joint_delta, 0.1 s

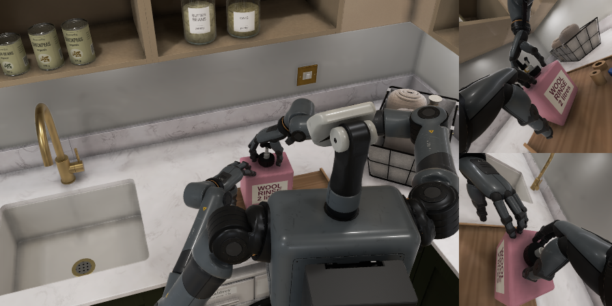R joints 87 40 -85 97 84 -42 16, 578 92 1101, -2 -1 -100, 46 89 -1, 63, tips 17 7 124, 27 86 125, 6 86 125, -13 41 67. L joints -15 33 -6 135 49 -44 -17, 495 177 1059, 42 -31 -85, -68 51 -53, 96, tips 17 13 122, 29 -104 124, 6 -107 124, -18 -107 121. Torso joints 786. Camera -619 228 2108, 78 -1 -63, -4 -100 -3

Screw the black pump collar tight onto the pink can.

R460459588398683416142499t500500500i500500500m500500500r500500499 L505502494492493489503491t500500500i499513503m500501501r500500500
